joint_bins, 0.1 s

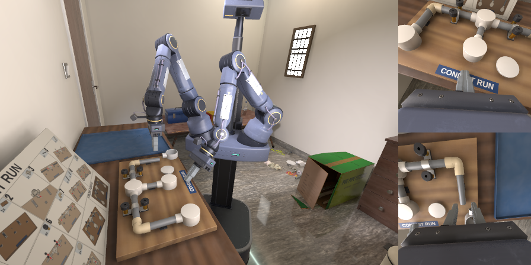R joints 25 10 9 125 -34 43 -116, 332 -319 101, 3 -3 -100, -82 -57 0, 32. L joints -64 64 -34 114 -29 -25 37, 442 -124 35, 50 -46 -73, -67 -74 0, 0. Torso joints 532. Base. Camera 1032 40 478, -91 -19 -36, -22 97 4

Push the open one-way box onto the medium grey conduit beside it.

124 118 131 139 133 130 131 151 128 128 128 128 128 128 128 0 128 128 128 128
